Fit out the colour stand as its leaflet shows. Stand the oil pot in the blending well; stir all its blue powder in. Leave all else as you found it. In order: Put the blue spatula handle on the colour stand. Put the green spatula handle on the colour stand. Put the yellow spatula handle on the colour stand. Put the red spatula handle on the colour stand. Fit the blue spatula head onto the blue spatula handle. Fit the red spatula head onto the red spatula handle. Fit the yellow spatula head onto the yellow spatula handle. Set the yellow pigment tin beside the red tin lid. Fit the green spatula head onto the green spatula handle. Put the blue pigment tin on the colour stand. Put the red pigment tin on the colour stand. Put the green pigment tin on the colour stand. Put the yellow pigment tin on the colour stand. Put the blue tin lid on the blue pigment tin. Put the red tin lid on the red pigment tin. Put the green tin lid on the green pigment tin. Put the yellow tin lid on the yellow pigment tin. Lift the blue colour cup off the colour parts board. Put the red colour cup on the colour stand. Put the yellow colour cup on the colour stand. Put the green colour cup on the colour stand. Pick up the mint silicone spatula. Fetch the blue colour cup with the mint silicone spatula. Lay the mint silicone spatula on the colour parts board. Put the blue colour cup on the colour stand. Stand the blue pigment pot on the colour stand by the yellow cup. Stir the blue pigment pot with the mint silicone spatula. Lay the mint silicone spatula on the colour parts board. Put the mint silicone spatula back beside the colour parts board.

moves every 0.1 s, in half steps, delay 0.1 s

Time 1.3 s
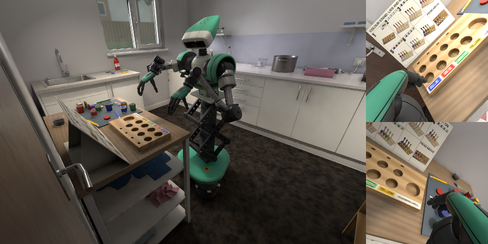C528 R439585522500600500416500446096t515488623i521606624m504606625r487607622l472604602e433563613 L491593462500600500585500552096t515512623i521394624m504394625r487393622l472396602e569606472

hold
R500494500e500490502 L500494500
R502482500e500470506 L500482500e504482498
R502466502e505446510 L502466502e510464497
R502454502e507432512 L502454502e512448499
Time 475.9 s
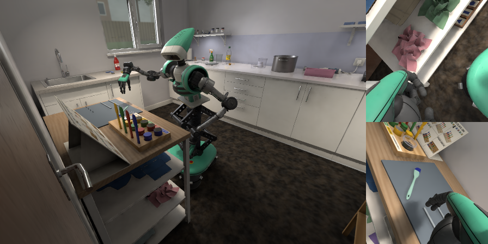C528 R378599585496600495480495402090t515494624i524599625m506599625r490540566l478539559e414589680 L512710505538590519581457540012t517472607i518433608m506457574r490460566l478461559e581612530

hold
Rt500499500i499501500m500491499
Rt500497500i496504500m499471491
Rt500495499i493505499m499452470
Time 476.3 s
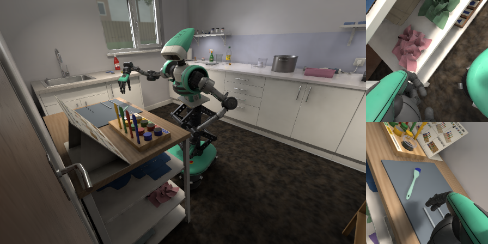C528 R378599585496600495480495402087t515493624i522601625m506588624r490540566l478539559e414589680 L512710505538590519581457540012t517472607i518433608m506457574r490460566l478461559e581612530

Rt500495499i493504499m500455458
Rm501474463
hold
Rm501498492
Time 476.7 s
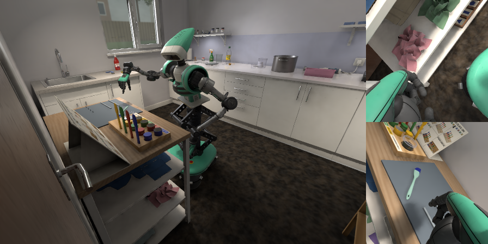C528 R378599585496600495480495402071t515488623i516605624m506544580r490540566l478539559e414589680 L512710505538590519581457540012t517472607i518433608m506457574r490460566l478461559e581612530

Rm500499494
R500498498500502500500t500503501i500497501
R503496490498510498500t500509501i500492501m500500497
R505496480496522496500t500511501i500488501
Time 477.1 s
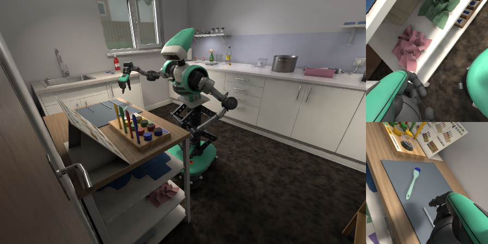C528 R378599584496600495478494403067t515491624i516602625m506543574r490540566l478539559e414589680 L512710505538590519581457540012t517472607i518433608m506457574r490460566l478461559e581612530

R508502467496532494500t500512500i500486497
R511510459494540494500t500509497i500487491
R513518453493548492500t500511492i500487484
R513520451493552492500t501513483i501489485
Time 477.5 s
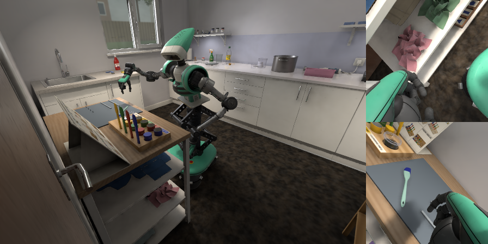C528 R380601577499600492453492412042t515506622i516583617m506543574r490540566l478539559e412591676 L512710505539590519581457540012t517472607i518433608m506457574r490460566l478461559e581612530

R513522451493552492500i501490491
R513522451491552493500t500510489i501490497
R513522451491552493500t500511496
R513524451491552493500t501511499
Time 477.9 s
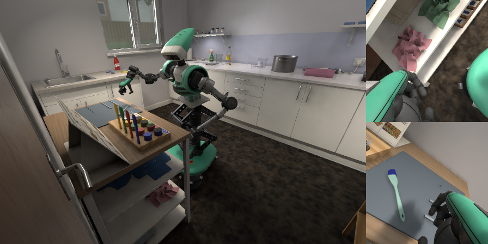C528 R383605567502599486424492435022t516519607i517570608m506543574r490540566l478539559e409595667 L512710505539590519581457540012t517472607i518433608m506457574r490460566l478461559e581612530

R513524451491552493500t501506500i500499500
R513526451493552492500t500498499i500497499m500500499
R513526451493554492500t499496500i500497500m500500501
R513526453493552492500t500501500m500500501
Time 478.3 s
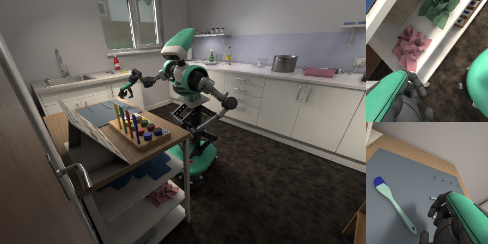C528 R385610557502598481406495467017t517523606i517567607m506543574r490540566l478539559e407601652 L512710505539590519581457540012t517472607i518433608m506457574r490460566l478461559e581612530

R511526457493548492500m500500501
R510526463494542494500t501504500e500512440
R508524473496530496500t500501499i500497499m500500499
R505518484498518498500t500499500i500499500
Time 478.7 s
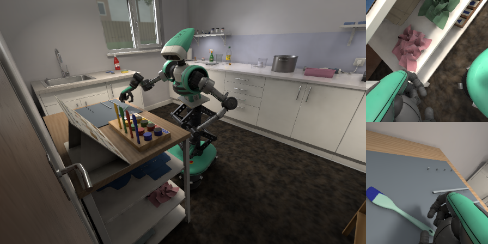C528 R387616549500597476400499496013t517526606i517566607m506543574r490540566l478539559e407604640 L512710505539590519581457540012t517472607i518433608m506457574r490460566l478461559e581612530

R503512492500510498500t500501500i500499500
R502506496t501505499i501496499m500500498r500500499l500500499
R500502498500502500500t501502500i500501500m500500501r500500501l500500501
R500502498t500501500
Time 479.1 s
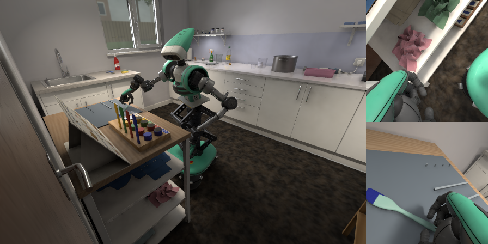C528 R388617548500597476400500501009t518529606i518563607m506543573r490540565l478539559e407604638 L512710505538590519581457540012t517472607i518433608m506457574r490460566l478461559e581612530

Rr500500501
hold
hold
R491502493
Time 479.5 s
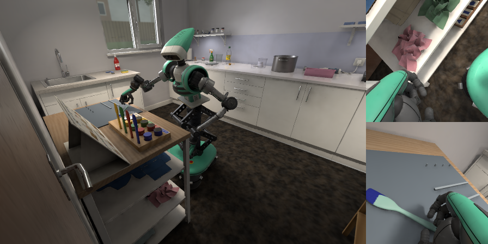C528 R388618547500597476400500501011t517528606i518566607m506543575r490540566l478539560e408605638 L512710505538590519581457540012t517472607i518433608m506457574r490460566l478461559e581612530

R483506487
R479512483
R481520485
R487528489
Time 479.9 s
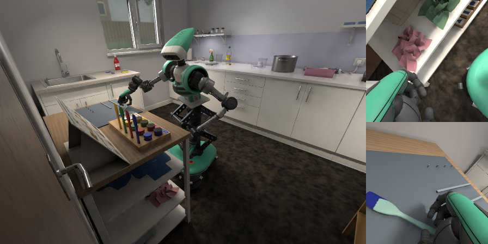C528 R384620544500597476400500501011t517528606i518566607m506543575r490540566l478539560e408605636 L512710505539590519581457540012t517472607i518433608m506457574r490460566l478461559e581612530

R494532494
R498528498
R498522500498500500500
R500514500
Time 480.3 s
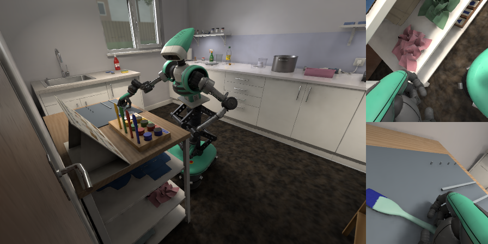C528 R383626543500597476400500501011t517528606i518566607m506543575r490540566l478539560e409607637 L512710505538590519581457540012t517472607i518433608m506457574r490460566l478461559e581612530

R500512502
Rt500499501
hold
Rt500499502
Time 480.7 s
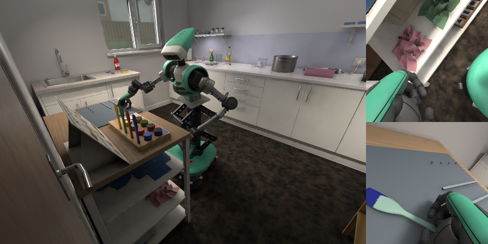C528 R383626543500597475400500501011t518529605i518566607m506543575r490540566l478539560e409607637 L513710506538590519581457540012t517472607i518433608m506457574r490460566l478461559e581612530

Ri500500501
Rt500498502
R500510500t500504502i500496501
R500508500t500504501
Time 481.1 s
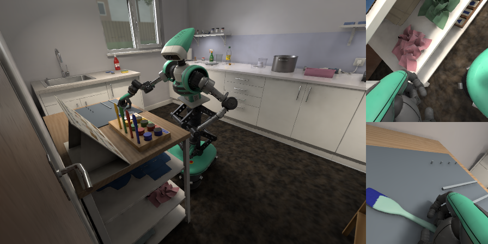C528 R383626544500597475400500501011t518528606i518566608m506543575r490540566l478539560e409607637 L512710506538590519581457540012t517472607i518433608m506457574r490460566l478461559e581612530

R500506500i500495500
R498504500i501495500
Rt500503500i501495500
Rt500503500i501495500
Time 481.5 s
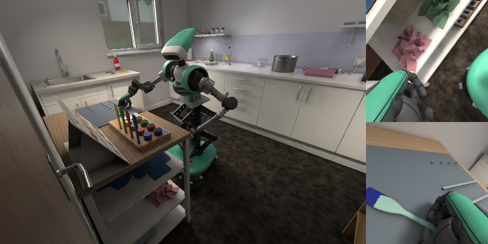C528 R384625543500597475400500501006t518531606i518560608m506543575r490540566l478539560e409607637 L512710505538590519581457540012t517472607i518433608m506457574r490460566l478461559e581612530

Rt500503500i500495500
R498502500t500504500i500495500
Rt500501500i500499500
Rt500502499i500497498m500500499r500500499l501500499
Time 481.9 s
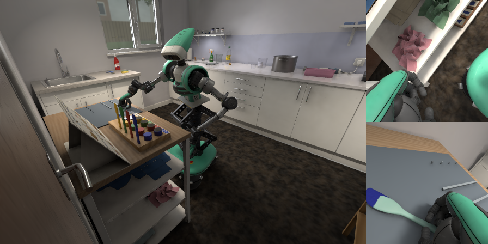C528 R383625543500597475400500501002t518533607i518556609m506543575r490540566l478539560e409607637 L512710505538590519581457540012t517472607i518433608m506457574r490460566l478461559e581612530

Rt500503498i501497497m500500497r500500497l501500498
Rt500504498i501495497
R498504502i501495498m500500497r500500497l500500497
Rm500500497r500500497
